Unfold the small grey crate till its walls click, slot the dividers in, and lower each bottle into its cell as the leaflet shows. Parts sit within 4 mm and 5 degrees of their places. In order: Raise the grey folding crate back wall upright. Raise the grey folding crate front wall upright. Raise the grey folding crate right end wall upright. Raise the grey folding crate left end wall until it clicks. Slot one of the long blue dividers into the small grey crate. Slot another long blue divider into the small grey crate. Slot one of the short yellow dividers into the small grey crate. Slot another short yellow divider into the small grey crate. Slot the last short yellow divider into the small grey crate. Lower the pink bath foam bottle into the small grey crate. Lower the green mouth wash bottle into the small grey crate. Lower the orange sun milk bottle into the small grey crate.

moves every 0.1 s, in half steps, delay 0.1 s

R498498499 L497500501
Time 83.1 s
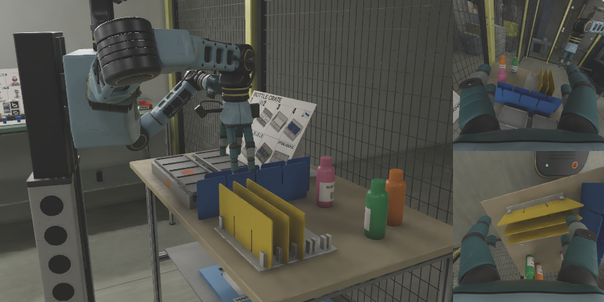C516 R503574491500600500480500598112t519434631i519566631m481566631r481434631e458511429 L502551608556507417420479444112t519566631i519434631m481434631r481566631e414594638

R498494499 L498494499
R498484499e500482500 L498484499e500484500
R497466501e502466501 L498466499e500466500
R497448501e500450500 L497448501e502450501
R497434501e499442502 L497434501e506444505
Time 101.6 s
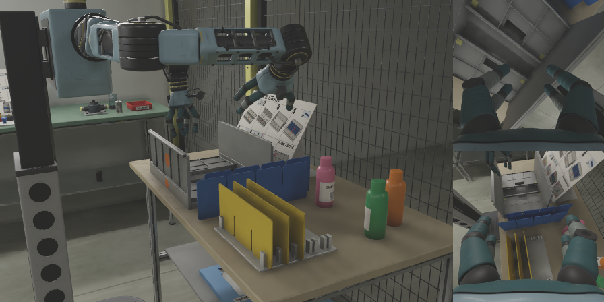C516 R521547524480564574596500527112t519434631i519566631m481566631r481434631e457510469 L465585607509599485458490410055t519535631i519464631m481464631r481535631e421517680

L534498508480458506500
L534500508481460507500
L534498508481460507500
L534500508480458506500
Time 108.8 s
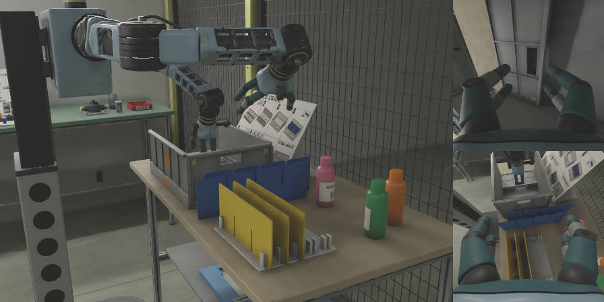C516 R521547524480564574596500527112t519434631i519566631m481566631r481434631e457509469 L475609630481589541538545419055t519535631i519464631m481464631r481535631e434526653

hold
hold
hold
L496522500
L496544500
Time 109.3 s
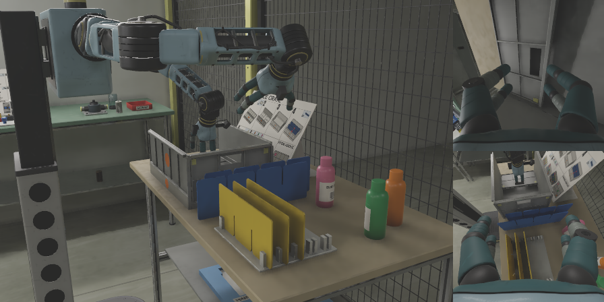C516 R521547524479564574596500527112t519434631i519566631m481566631r481434631e457509469 L475610630480589542538546420055t519535631i519464631m481464631r481535631e434526653

L495562502
L496564505
L495562506501502498500
L494556508
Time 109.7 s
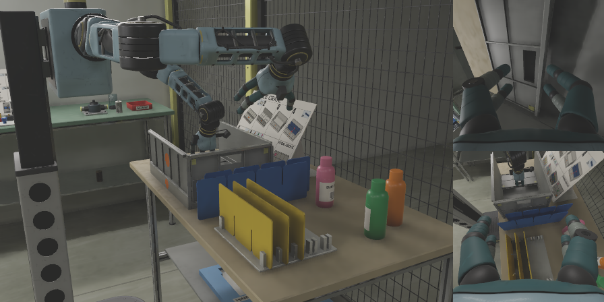C516 R522547524480564574596500527112t519434631i519566631m481566631r481434631e457509469 L474620631479588542538547420055t519535631i519464631m481464631r481535631e433533648

L488540516
L486520524
L487506523
L490498515
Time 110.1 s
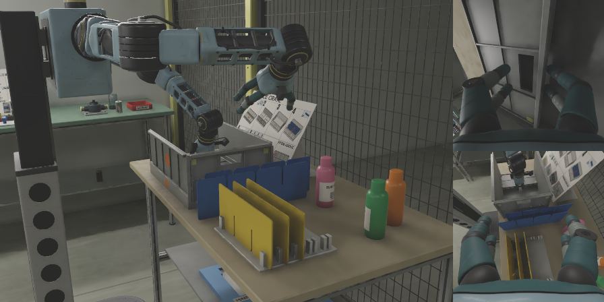C516 R521547523480564574596500527112t519434631i519566631m481566631r481434631e457509469 L473625633480588542537547420056t519536631i519464631m481464631r481536631e432535649

L493484514495498497500
L491464518487498494500r500499500
L488440525478500490500
L481424535471500486500t500496499i500505499m500505499r500494499
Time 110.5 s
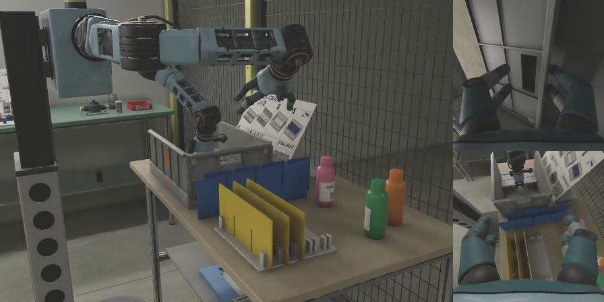C516 R522548523479564574596500527112t519434631i519566631m481566631r481434631e457509469 L472621635483591537539541417058t519538631i519464631m481464631r481538631e431531658

L476416544467500486500t500491499i500512498m500512498r500487498
L472414553465498485500t500487498i500519497m500519497r500480497
L469418560465498485500t500491499i500512498m500512498r500486498
L465424568465498485500t500493499i500508499m500508499r500490499
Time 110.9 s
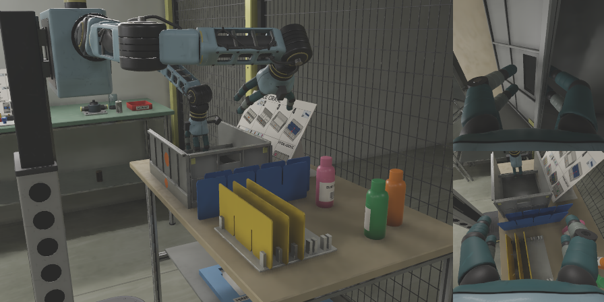C516 R521547524479564574596500527112t519434631i519566631m481566631r481434631e457510469 L469607642492598519542520411031t519527630i519480629m481479629r481525630e421521679

L463432573465500485500t500496500i500503500m500503500
L462442579465500485500i500500501m500500501r500497500
L459452585468500484500t500499501r500499501
L458466586469500485500t500512501i500483502m500483502r500515501
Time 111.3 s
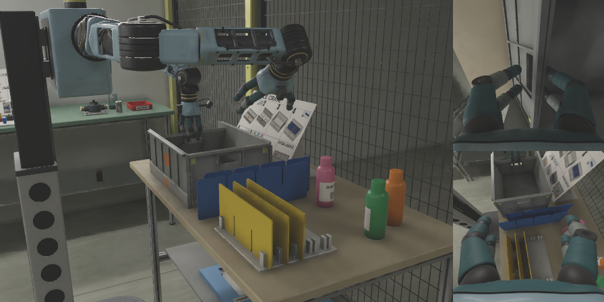C516 R521547524479564574596500527112t519434631i519566631m481566631r481434631e457510469 L463598654501600499543499410026t519523630i519481629m481481629r481522630e403515695

L461482577473500487500i500483502r500518501
L467500564476500491500r500517500
L473512551481500493500t500504500r500507500
L480516541486500493500r500499500
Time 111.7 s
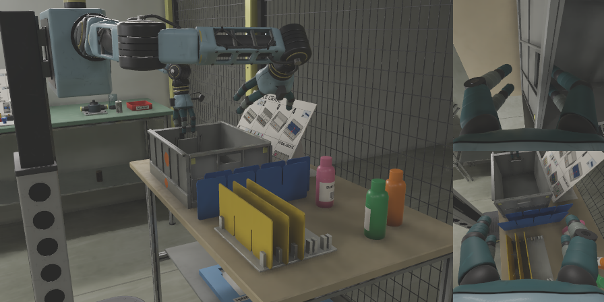C516 R521547524480564574596500527112t519434631i519566631m481566631r481434631e457509469 L458596666508599485542483411054t519536631i519465631m481466631r481540631e387515701

L489498523491500496500t500501501r500496500
L495476506t500500501
L502450492t500499500e496480503
L505438485e501474503
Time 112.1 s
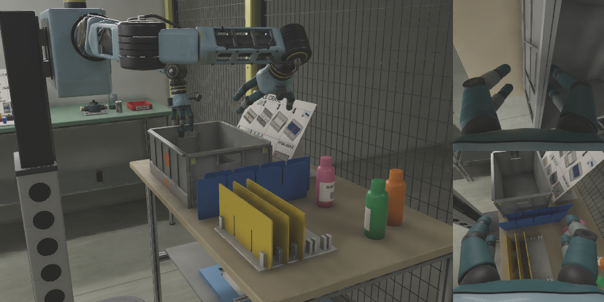C516 R521547524479564574596500527112t519434631i519566631m481566631r481434631e457509469 L457594668510598481541478412056t519536631i519465631m481465631r481536631e383514702

L505440485
L504450487
L502468492
hold
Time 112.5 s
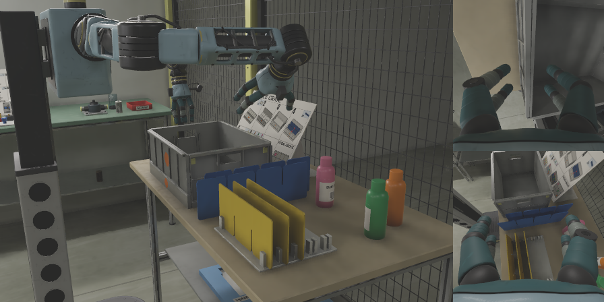C516 R521547524479564574596500527112t519434631i519566631m481566631r481434631e457509469 L458585666510598481542479412055t519535631i519465631m481465631r481536631e383511702

hold
hold
hold
L495518506498500499500
L492536512
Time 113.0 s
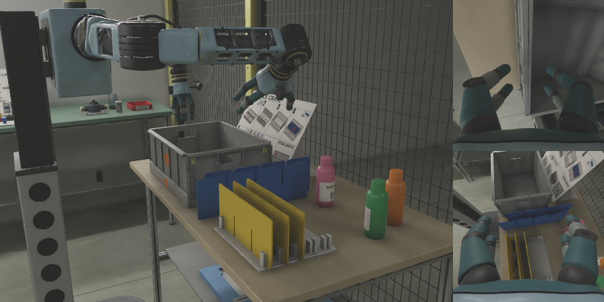C516 R521547524479564574596500527112t519434631i519566631m481566631r481434631e457509469 L458585665509598481542479412055t519535631i519465631m481465631r481536631e383511702

L489550519
L487552523
L486544524
L484532528
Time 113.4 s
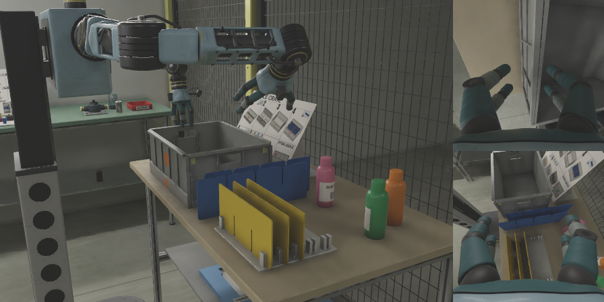C516 R521547524480564574596500527112t519434631i519566631m481566631r481434631e457509469 L457592668509598480542478412055t519535631i519465631m481465631r481536631e383513702

L483520530
L482512533
L481510535r500497500
L481510535t500497500r500496500
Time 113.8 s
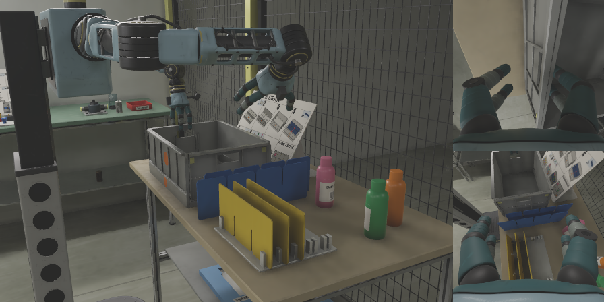C516 R521547523480564574596500527112t519434631i519566631m481566631r481434631e457509469 L454596673510597480541478412058t519538631i519465631m481465631r481539631e379514702

L485508526t500496500r500495500
L491502514
L498486499t500496500r500495500
L503470490t500496500r500495500
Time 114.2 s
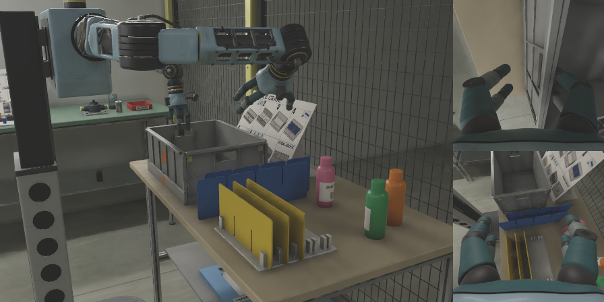C516 R521547524479564574596500527112t519434631i519566631m481566631r481434631e457509469 L453597676510598480541478412056t519537631i519465631m481465631r481537631e378514702

L503450490
L501438494
L499436497t500501500r500501500
L498446499t500502500r500502500
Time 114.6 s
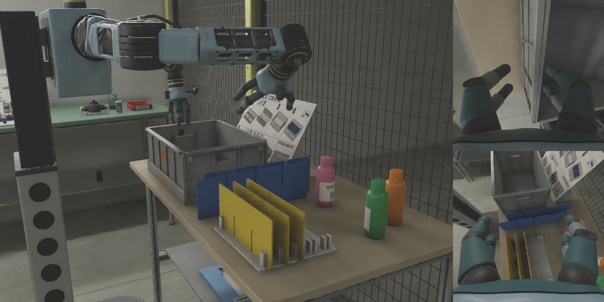C516 R521547524479564574596500527112t519434631i519566631m481566631r481434631e457509469 L453588675510598480542478412053t519534631i519465631m481465631r481533631e376512703

L497466501
Lr500502500
L498494499
hold
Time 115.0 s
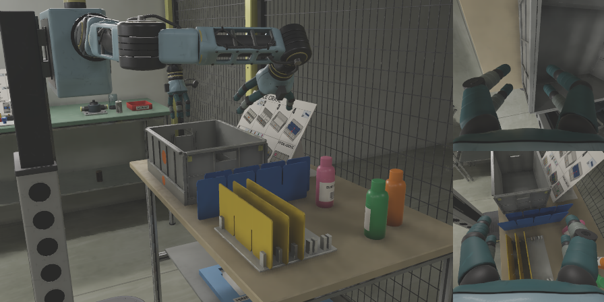C516 R521547524479564574596500527112t519434631i519566631m481566631r481434631e457509469 L453583675510598480542478412055t519535631i519465631m481465631r481535631e375511703

L498498499
hold
R494502504500502500500t500512500i500488500m500488500r500512500 L493496510
R491506509498510499500 L483488525
R492514516497520501500t500511499i500489499m500489499r500511499 L471478546
